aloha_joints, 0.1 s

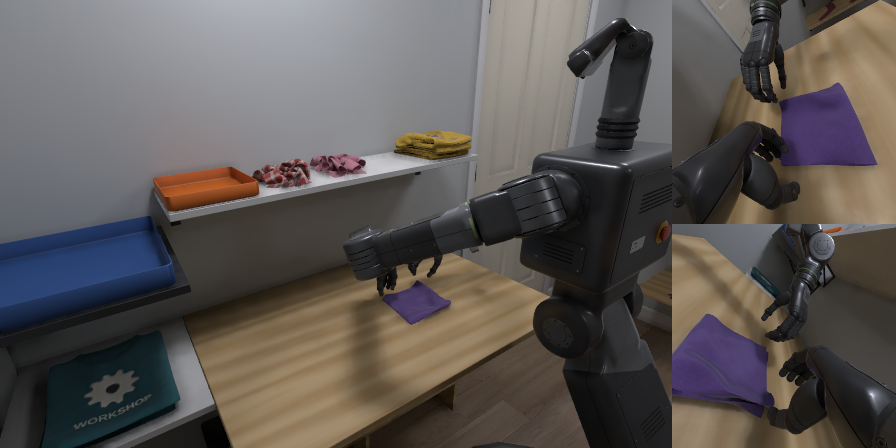R joints 56 30 -87 76 102 -19 -52, 512 -12 849, 21 27 -94, 31 89 32, 47, tips 15 15 124, 21 77 125, 4 77 125, -13 78 122, -27 79 110. L joints 60 37 -80 72 94 -53 -42, 498 159 848, -12 7 -99, -36 93 11, 45, tips 15 -17 124, 21 -77 125, 4 -77 125, -12 -77 122, -28 -79 109. Torso joints 390. Base. Camera -360 841 1493, 81 -47 -35, -52 -85 -5
[1.050, 0.643, -1.401, 1.264, 1.641, -0.919, -0.731, 0.47, 0.015, -0.017, 0.124, 0.021, -0.077, 0.125, 0.004, -0.077, 0.125, -0.012, -0.077, 0.122, -0.028, -0.079, 0.109, 0.986, 0.518, -1.512, 1.332, 1.785, -0.335, -0.909, 0.48, 0.015, 0.015, 0.124, 0.021, 0.077, 0.125, 0.004, 0.077, 0.125, -0.013, 0.078, 0.122, -0.027, 0.079, 0.110, 0.390, 0.000, 0.000, 0.000]

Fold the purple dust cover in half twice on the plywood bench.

[1.039, 0.705, -1.413, 1.383, 1.574, -0.845, -0.557, 0.47, 0.015, -0.017, 0.124, 0.021, -0.076, 0.125, 0.004, -0.077, 0.125, -0.012, -0.078, 0.122, -0.028, -0.079, 0.109, 1.127, 0.543, -1.736, 1.445, 1.429, -0.199, -0.326, 0.47, 0.015, 0.016, 0.124, 0.021, 0.076, 0.125, 0.004, 0.077, 0.125, -0.013, 0.078, 0.122, -0.027, 0.080, 0.110, 0.389, 0.000, 0.000, 0.000]
